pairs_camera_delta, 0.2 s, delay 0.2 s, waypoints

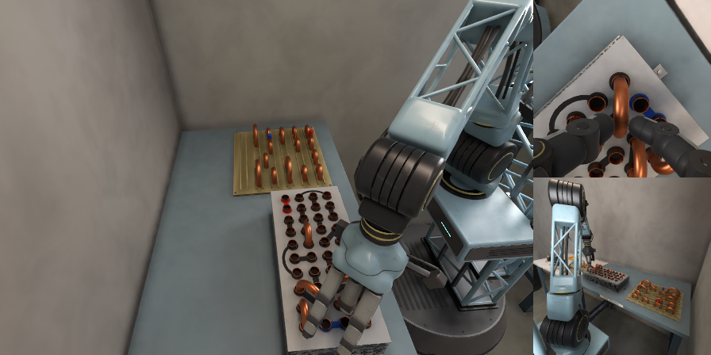R 164 215 567, -1 78 63, -65 47 -59, 12, tips 0 -19 175, 30 98 175, 0 16 178, -30 107 171. Base. Camera 694, -5 -75 -66

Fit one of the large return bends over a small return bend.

position x=-13 y=-72 z=+25 rotation rx=+0.1 ry=-0.1 rz=+0.1 grip=+21 thumb thumb_x=+0 thumb_y=-11 thumb_z=+1 index index_x=+0 index_y=+18 index_z=-11 middle middle_x=+0 middle_y=+11 middle_z=+0 ring ring_x=+0 ring_y=+12 ring_z=-9 | base forward=+0 left=+0 turn_left=+0.0
